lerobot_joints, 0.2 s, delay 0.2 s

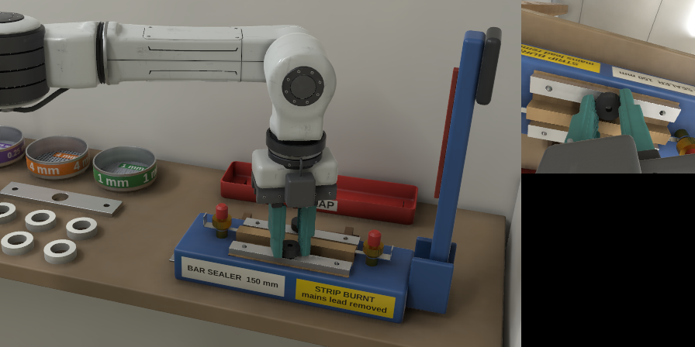R joints 3 84 89 77 -84 -90 85, 724 -384 78, -1 0 -100, -26 97 0, 24. Torso joints 306. Camera -92 -416 618, 88 8 -48, 10 -99 3
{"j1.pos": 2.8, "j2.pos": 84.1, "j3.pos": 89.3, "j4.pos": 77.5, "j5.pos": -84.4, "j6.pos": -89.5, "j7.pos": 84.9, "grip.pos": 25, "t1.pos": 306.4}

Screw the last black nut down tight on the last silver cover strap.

{"j1.pos": 2.8, "j2.pos": 83.8, "j3.pos": 88.7, "j4.pos": 77.3, "j5.pos": -83.7, "j6.pos": -90.0, "j7.pos": 60.7, "grip.pos": 41, "t1.pos": 305.8}
